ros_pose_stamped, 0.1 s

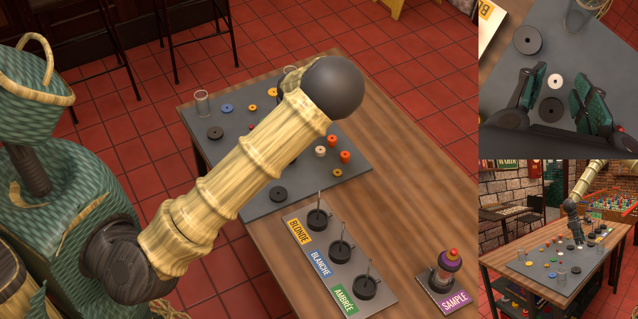R 637 -154 925, -32 6 -95, 18 98 0, 47. Base. Camera -197 -762 2124, 48 44 -76, 60 -80 -7
pose: {position: {x: 0.6370, y: -0.1542, z: 0.9250}, orientation: {x: -0.090, y: -0.983, z: -0.014, w: 0.162}}
gripper: {position: 0.0473}
base: {forward: 0.0000, left: 0.0000, turn_left: 0.000}

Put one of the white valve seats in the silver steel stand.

pose: {position: {x: 0.6391, y: -0.1551, z: 0.9178}, orientation: {x: -0.090, y: -0.983, z: -0.014, w: 0.162}}
